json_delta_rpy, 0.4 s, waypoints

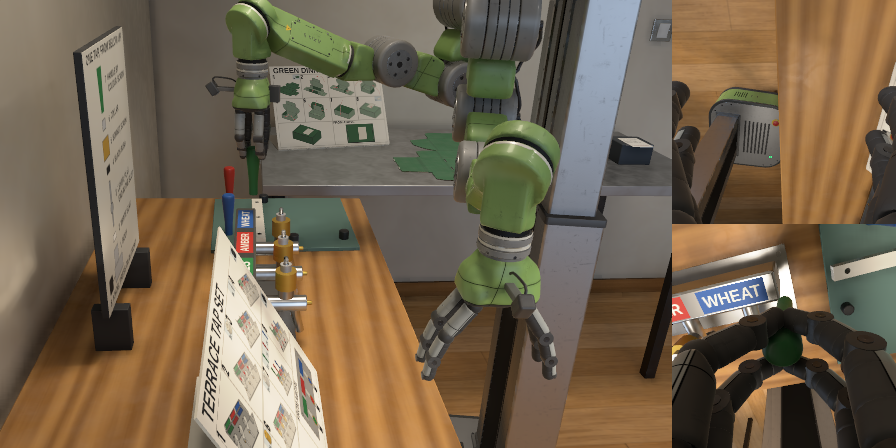R 501 34 263, 0 -1 -100, -2 -100 1, 0, tips 19 -6 145, 18 5 146, -18 5 145, -18 -7 146. L 115 596 188, 0 0 -100, 99 13 0, 126, tips 18 74 147, 18 -74 147, -18 -74 147, -18 74 147. Base. Camera 277 1280 648, 4 -92 -39, -100 -6 4

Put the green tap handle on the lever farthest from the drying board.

{"right": {"position": {"x": -47.5, "y": 110.4, "z": 9.0}, "rotation": {"roll": 0.5, "pitch": -0.3, "yaw": 30.2}, "thumb": {"thumb_x": -1.3, "thumb_y": 16.0, "thumb_z": -8.7}, "index": {"index_x": 0.0, "index_y": -25.2, "index_z": -14.9}, "middle": {"middle_x": 0.0, "middle_y": -21.0, "middle_z": -12.0}, "ring": {"ring_x": 0.0, "ring_y": 24.0, "ring_z": -13.7}}, "left": {"position": {"x": -0.1, "y": 0.2, "z": -0.2}, "rotation": {"roll": 0.0, "pitch": -0.1, "yaw": 0.0}}, "base": {"forward": 0.1, "left": 0.1, "turn_left": 0.0}}
